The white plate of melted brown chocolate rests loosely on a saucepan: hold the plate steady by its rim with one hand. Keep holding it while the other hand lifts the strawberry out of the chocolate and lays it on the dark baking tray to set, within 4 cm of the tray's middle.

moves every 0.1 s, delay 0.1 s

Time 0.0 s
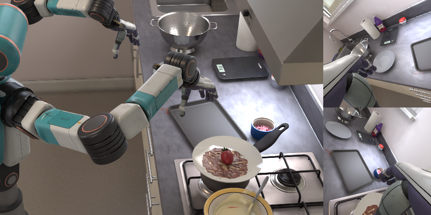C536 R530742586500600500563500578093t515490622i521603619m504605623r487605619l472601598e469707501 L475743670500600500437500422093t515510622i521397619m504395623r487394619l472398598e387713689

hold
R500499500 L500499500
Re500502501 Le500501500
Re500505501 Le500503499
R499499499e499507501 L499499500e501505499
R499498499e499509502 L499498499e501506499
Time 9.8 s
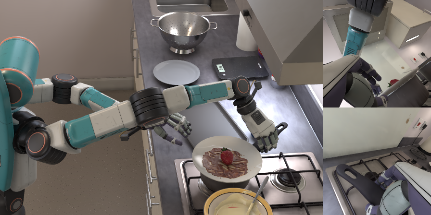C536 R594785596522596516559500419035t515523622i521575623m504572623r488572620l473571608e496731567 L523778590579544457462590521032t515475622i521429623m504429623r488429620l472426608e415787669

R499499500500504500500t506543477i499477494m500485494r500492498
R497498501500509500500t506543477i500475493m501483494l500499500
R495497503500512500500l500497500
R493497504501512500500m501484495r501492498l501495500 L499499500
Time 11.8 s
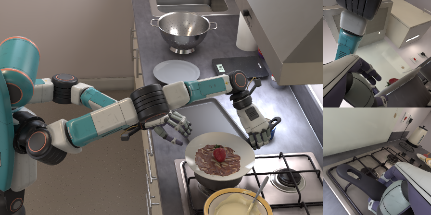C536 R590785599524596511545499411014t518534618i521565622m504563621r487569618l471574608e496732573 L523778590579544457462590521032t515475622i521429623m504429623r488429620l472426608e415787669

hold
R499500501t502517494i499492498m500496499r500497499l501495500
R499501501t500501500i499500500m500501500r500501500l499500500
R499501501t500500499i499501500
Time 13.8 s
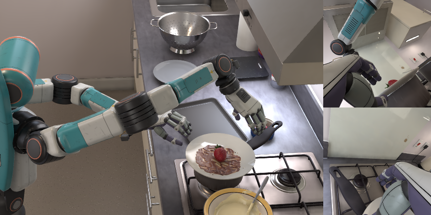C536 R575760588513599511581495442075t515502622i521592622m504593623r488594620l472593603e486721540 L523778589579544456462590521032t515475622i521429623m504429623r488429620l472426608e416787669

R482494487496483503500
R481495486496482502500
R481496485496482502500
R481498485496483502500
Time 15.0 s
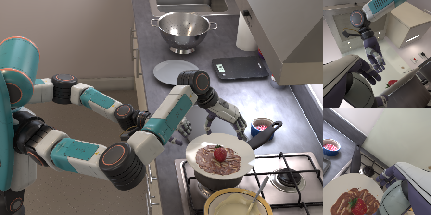C536 R553758573501600502600499503075t515502622i521593622m504593623r488594620l472593603e480741511 L523778590579544457462590521032t515475622i521429623m504429623r488429620l472426608e415787669

hold
R500500500
hold
hold
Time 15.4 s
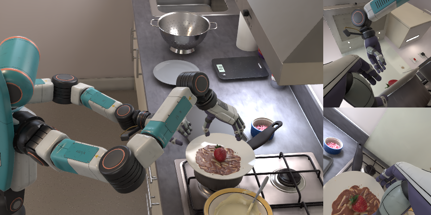C536 R553759573500600502600500504075t515502622i521593622m504593623r488594620l472593603e480741511 L523778590579544457462590521032t515475622i521429623m504429623r488429620l472426608e415787669

hold
hold
R500499498e498498499
Re498498499
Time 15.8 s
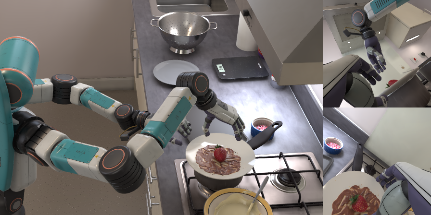C536 R553759573500600502600500504075t515502622i521593622m504593623r488594620l472593603e479741511 L523778590579544457462590521032t515475622i521429623m504429623r488429620l472426608e415787669

hold
hold
R499505500t500501500i500492501m500498500l500499501 L502501498t500497499m500501500r500503500l500503500
R499512501499500499500t500505500i500488501m500495500r499497500l500496502 L505503496t500494499i500503500m500504500r500506500l500506500
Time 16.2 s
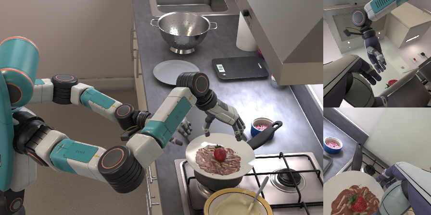C536 R553759573500600502600500504075t515502622i521592622m504593623r488594620l472593603e479741511 L523778589579544457462590521031t515475622i521429623m504429623r488429620l472426608e416787669

R500519501499501499500t500508500m500492500r499493500l500493503 L509505494t500494500l500506500
R499524501499502500500t499511500i500493500m500490500r500490500l500491503 L510506494500501501500i500503500m500504500r500506500l500506500
R499527500499502500500t499510500m500495500r500490500l500496501 L510507495t500497500i500503500m500504500r500506500l500506500
R500527500499502500500m500495500r500496500l500495501 L509505495500500500500t500496500i500503500m500504500r500506500
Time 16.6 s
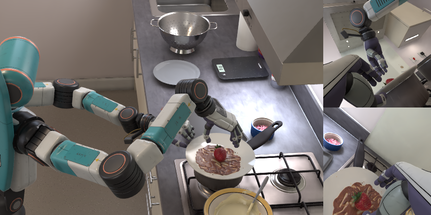C536 R553768573500600500600500502056t515511622i521580623m504584623r487586620l472585605e480746509 L527781587578544456461590521022t516469622i521432623m504433623r488436620l472434608e418790663

R500523500t500497500i500498500m500499500r500496500 L507503496t499496500i500504500m500504500r500506500l500505500
R499519500t501500500i500496500m500497500r500497500l500497501 L505502497t499496500i500504500m500504500r500506500l500504500
R499513499t500497500i500499500l500503499 Lt500496500i500504500m500504500r500506500l500504500
R499509500t500502500i500501500m500497500l500501500 Lt500496500i500504499m500504500r500501499l501504500
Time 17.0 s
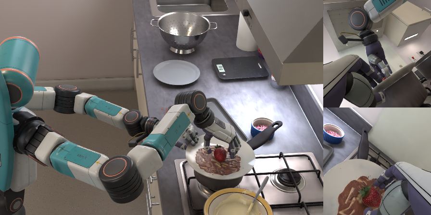C536 R553778573500600500600500501051t515513622i521577623m504581623r487581620l472582606e479747507 L530782585578544456461590521013t515465622i521436623m504438623r487442620l472439608e419792660

R500505500t500502500i500501500m500499500l500499500 Lt500496500i500504499m500505500r500500499l501504500
Rt500509499i500496500m500498500l500497501 Lt500496500m500505500l500505499
Rt500502500i500501500m500499500l500502500 Lt500496500i500501500m500505500
Rl500499500 L499500499t500496500i500499500m500499500
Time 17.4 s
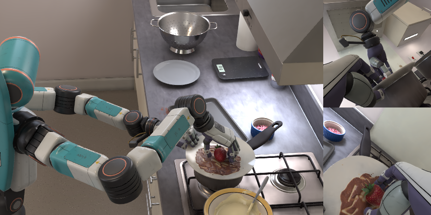C536 R553780573500600500600500501045t515518622i521576623m504579623r487580620l472582606e478747507 L530782585578544456461590522004t515460622i521441622m504443623r487441620l472445607e419792660

R500499501 Lt500496500i500500501
Rt500499500i500498500m500498500r500498499l500499500 Lt500500499m500499499l500499500
Rt500504500i500495500m500495500r500494499
Rm500495500l500498501 L500500501t500501500i500502500
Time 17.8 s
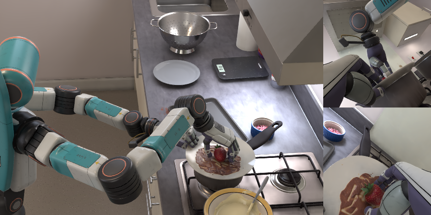C536 R553780573500600500600500501046t515516622i521578623m504578623r487579619l472582606e478747507 L530782585578544456461590521003t515459622i521440622m504441623r487441620l472446607e419792660

Ri500495500m500495500r500495500l500494501 Li500504499l500499501
R499499500t500503500i500496500m500495500r500496500l500500501 Lt500501500i500505499l500494501
Rt500504500i500496500m500495500r500496500l500499500 L500500499t500498499i500501500l501495501
Rt500499500i500496500m500495500r500496500l500497501 Lt501492497i500503499m500502499r500502499l501499500
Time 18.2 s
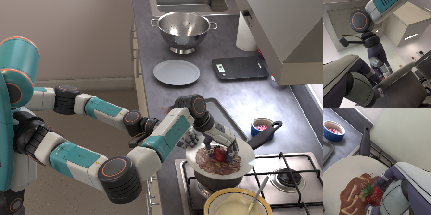C536 R553780573500600500600500501037t515520622i521572623m504572623r487572619l472579607e478747507 L530782585578544456461590521003t515459622i521442622m504441623r487441620l472442608e419792660

Rt500503499i500499500m500499499r500495500l500492501 Lt501487495i499506499m500504499r500503499
Rt500508498i500498500m500499499l500490501 Lt502486494i499508498m500504498
Rt501510498m500500499 L499499500r501503499
Rt501509498i500497499m500497499r500498500l500495500 Li500508498l500499500
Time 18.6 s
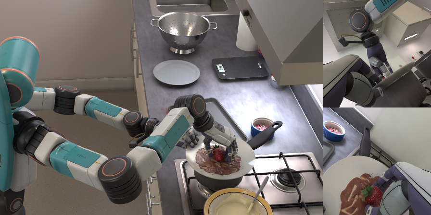C536 R553780573500600500600500501035t515521622i521572623m504571623r487567619l472571608e478747507 L530782585578544456461590521000t515457621i521442622m504442622r487441620l473443607e419792660

R500499500i500495499m500496499l500497500 Lm500504499
R500497500t500506499i500494499m500495499
R500490501t500506499 Ll500499500
R499482502
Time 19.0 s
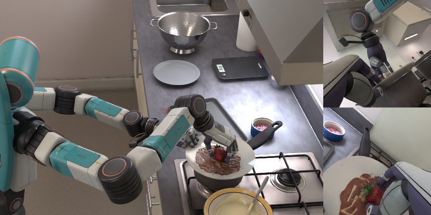C536 R553779573500600499600500501033t515522622i521571623m504570623r488566619l473567608e479747508 L530782585578544456461590521000t515457621i521443622m504442623r488441620l473442607e419792660

R499473506e507498509
R498467510 Ll500498500
R497468517e506480517
R497471524e500464520
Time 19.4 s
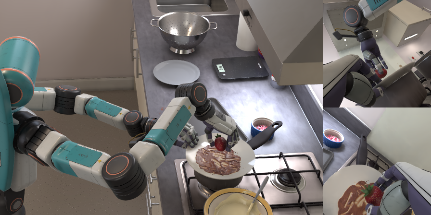C536 R553767577500600500600500501033t515522622i521570623m504570623r488565619l473567608e482743513 L530782585578544456461590521000t515457621i521443622m504443623r488441620l473440607e419792660

R496475534e498458525
R495482543 Lt501487494l500498500
R495491549
R495498552
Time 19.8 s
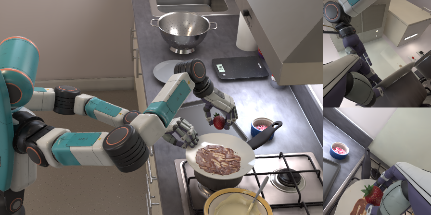C536 R552758593500600499600500501033t515522622i521570623m504570623r488565619l473567608e482725527 L530782585578544456461590521000t515457621i521443622m504443623r488441620l473438607e419792660

R495503553
R495507553 Ll500498500
R495511552
R494514551
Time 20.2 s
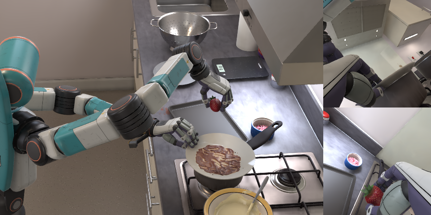C536 R550760616500600499600500501033t515522622i521570623m504570623r488565619l473567608e485717547 L530782585578544456461590521000t515457621i521443622m504443623r488441620l473437607e419792660

R495517549
R495521547e509507540
R496528542e515520532
R497537532e516525523
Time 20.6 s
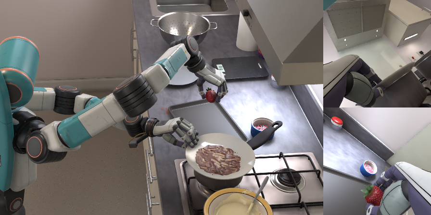C536 R549769638500600499600500501033t515522622i521570623m504570623r488565619l473567608e489719565 L530782585578544456461590521000t515457621i521443622m504443623r488441620l472436607e419792660

R498543520
R499545509501499500500
R499543502
R500539499
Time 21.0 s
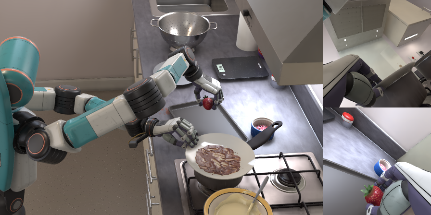C536 R549788646500600499600500502033t515522622i521570623m504570623r488565619l473567608e494727569 L530782585578544456461590521000t515457621i521443622m504443623r488441620l472436607e419792660

R500533499
R500527499
R499521500
R499516500
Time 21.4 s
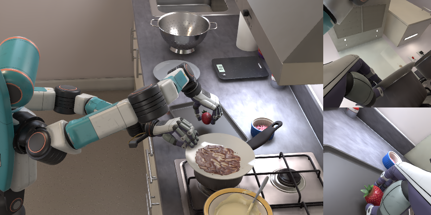C536 R549802646500600500600500502033t515522622i521570623m504570623r488565619l473567608e496731571 L530782585578544456461590521000t515457621i521443622m504443623r488441620l472436607e419792660

R500510500
R500505499
hold
Lt501488495m501504498r500502499l500499500
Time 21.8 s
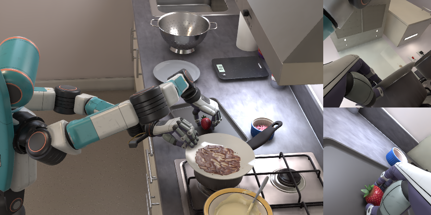C536 R549806646500600500600500502032t515522622i521570623m504569623r488565619l473567608e497732571 L530782585578544456461590521000t515457621i521443622m504443623r488441620l472436607e419792660

L500500500
Rt499504499i500498500m500499500
R500499500t500501500i500499500m500499500
Rt500499500i500501500m500501500r500501500l500501500
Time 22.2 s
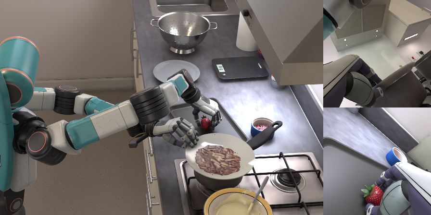C536 R549806646500600500600500502033t515522622i521570623m504570623r488565619l473567608e497732571 L530782585578544456461590521000t515457621i521443622m504443622r488441619l472435607e419792660

R499498500
Rt500499500i500501500m500501500r500502500l500502500
R500498500t500499500i500501500m500501500r500502500l500502500
R500495500t500496500i500504500m500504500r500505500l500505500
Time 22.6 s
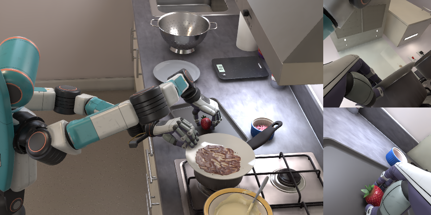C536 R549806646500600500600500502036t515520622i521571623m504571623r487567619l473568608e496732571 L530782585578544456461590521000t515457621i521443622m504443622r488441619l472435607e419792660

R499490500t500493500i500508500m500509500r500511500l500509499
R499483500t500491500i500511500m500512500r500514500l500513498
R499475500t500494500r500513500l500513498
R500470501
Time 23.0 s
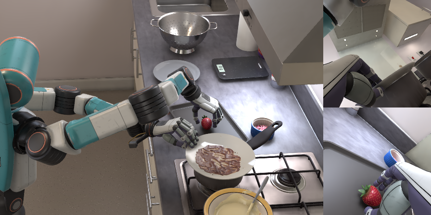C536 R549800645500600500600500501053t515513622i521580623m504581623r487579619l473579607e495730570 L530782585578544456461590521000t515457621i521443622m504443622r488441619l472435607e419792660

R499467501
R499469501
R500474500
R500479499
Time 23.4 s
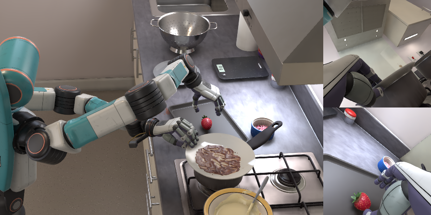C536 R549787646500600500600500502057t515511622i521583623m504584623r487584619l473585605e493725569 L530782585578544456461590521000t515457621i521443622m504443622r488441619l472435607e419792660

R500484499i500501500 Lr500501500l500499500
R500489499
hold
hold
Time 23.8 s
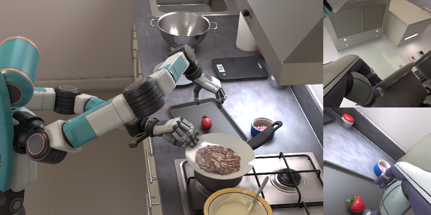C536 R549781646500600500600500502058t515511622i521584623m504584623r487584619l473585605e492724569 L530782585578544456461590521000t515457621i521443622m504443622r488441620l472434607e419792660

hold
hold
hold
R499500501
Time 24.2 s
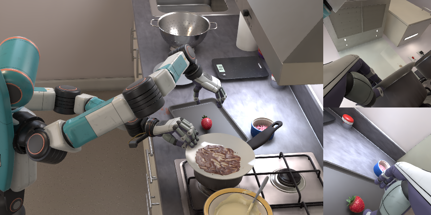C536 R549781646500600500600500502058t515511622i521584623m504584623r487584619l473585605e492724569 L530782585578544456461590521000t515457621i521443622m504443622r488441620l472434607e419792660

hold
hold
hold
Lt501492497i500504499m500503499
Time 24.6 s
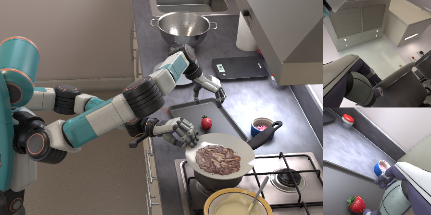C536 R549781646500600500600500502058t515511622i521584623m504584623r487584619l473585605e492724569 L530782585578544456461590521000t515457621i521443622m504443622r488441620l472434607e419792660

L499499500t500499500i500501500m500501500r500501500
L498499500t500501500i500499500m500499500r500499500
Ll500499500
L498499500t500501499i500499500m500499499r500498500l500498500
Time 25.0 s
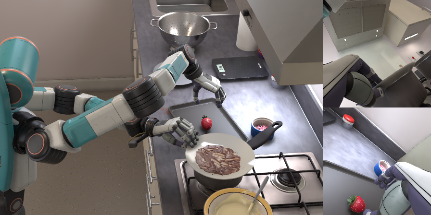C536 R549781646500600500600500502058t515511622i521584623m504584623r487584619l473585605e492724569 L530782585578544456461590521002t515459622i521442622m504441623r487440620l472434607e418792660

L497498501i500499500m500499499
L493497503t500504500i500496501m500496500r500496500l500495500
L488495506t500509501i500493501m500492501r500493500l500492500e494489516
L481491510t500513501i500491501m500489501r500491500l501491500
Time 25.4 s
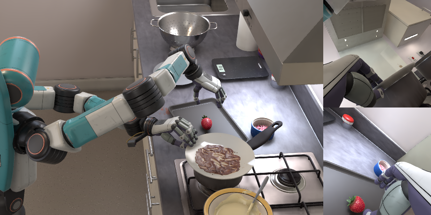C536 R549781646500600500600500502058t515511622i521584623m504584623r487584619l473585605e492724569 L528782586578544456461590521007t515461621i521439623m504439622r487437620l472430608e417790664

L474489512t500514500i500490500m500488500r500490500l501491499
L471488514t500514500i500489500m500488500r500489500l500489498
L472488515t500513500i500489500m500489500r500488500l500490498
L476490512t500512500i500489499m500489500r500488500l500491498
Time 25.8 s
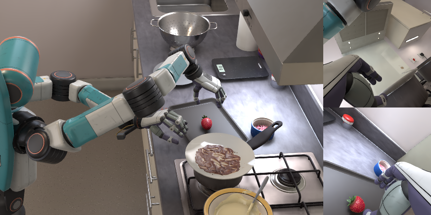C536 R549781646500600500600500502058t515511622i521584623m504584623r487584619l473585605e492724569 L517777593578544456461590521036t515477622i521427624m504424623r487425620l473418606e411783677

L480492509t500512500i500489500m500489500r500488500l500492497e488489517
L486493507t500510500i500491500m500491500r500491500l499492497e491489513
L490495505m500495500r500496499
L495498502m500499500
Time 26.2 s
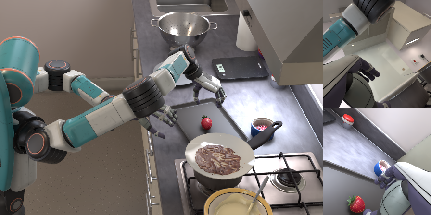C536 R549781646500600500600500502058t515511622i521584623m504584623r487584619l473585605e492724569 L509774597578544456461590521063t515490622i522414623m504412623r487411620l472407603e407779684

Lr500501500l500499500
Ll500501501
R499499499 Ll500502501
Ll500503501
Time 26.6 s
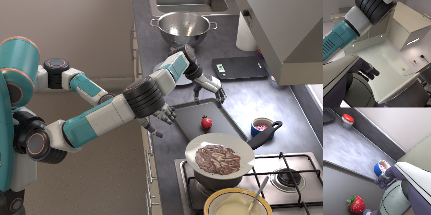C536 R549781646500600500600500501058t515511622i521584623m504584623r487584619l473585605e492724569 L508773597578544456461590521065t515492622i522412623m504412623r487412620l472406602e407779684

L500500501
Ll500502501
L499499500l500502501
Ll500502501
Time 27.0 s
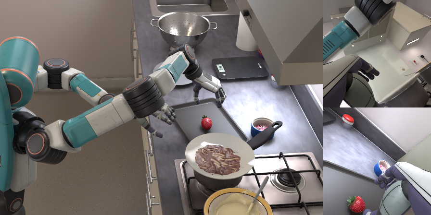C536 R549781646500600500600500502058t515511622i521584623m504584623r487584619l473585605e492724569 L509773597578544456461590521065t515492622i522412623m504412623r487412620l472409604e407779684

hold
hold
hold
hold
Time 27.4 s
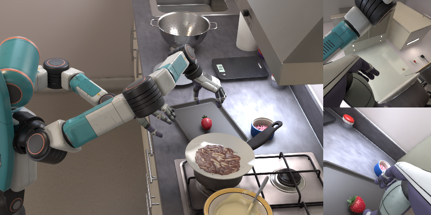C536 R549781647500600500600500502058t515511622i521584623m504584623r487584619l473585605e492724569 L509773597578544456461590521065t515492622i522412623m504412623r487412620l472411604e407779684

hold
hold
hold
hold
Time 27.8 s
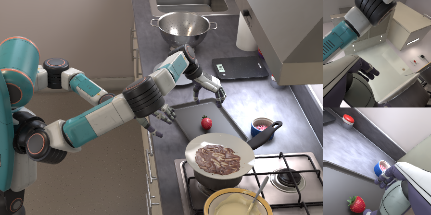C536 R549781647500600500600500502058t515511622i521584623m504584623r487584619l473585605e492724569 L509773597578544456461590521065t515492622i522412623m504412623r487412620l472411604e407779684

hold
hold
hold
hold
R499499498 L499499498
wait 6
R500499499
done
